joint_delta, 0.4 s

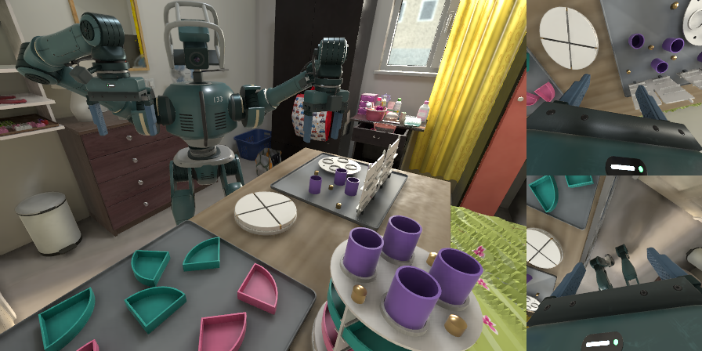R joints 135 40 -108 92 -56 101 -115, 429 -201 1068, -1 0 -100, -25 -97 0, 110. L joints 130 42 -116 75 -63 100 -146, 508 296 1038, 0 0 -100, -10 100 0, 81. Torso joints 259. Base. Camera 1072 -52 1240, -85 27 -46, 29 96 2

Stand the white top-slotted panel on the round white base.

L499510483478494498629447 B500500500
